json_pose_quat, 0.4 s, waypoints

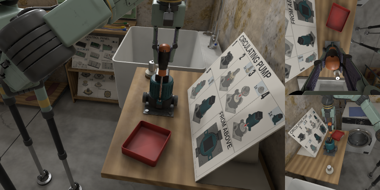R 625 189 235, 0 0 -100, -95 -31 0, 31. Base. Camera 790 -364 511, -31 74 -60, 92 40 2
{"arm": {"position": [0.625, 0.189, 0.235], "rotation": [0.001, 0.811, -0.586, 0.000], "gripper": 0.031}, "base": [0.000, 0.000, 0.000]}

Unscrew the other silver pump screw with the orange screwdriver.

{"arm": {"position": [0.626, 0.190, 0.233], "rotation": [0.001, 0.986, -0.168, 0.001], "gripper": 0.022}}
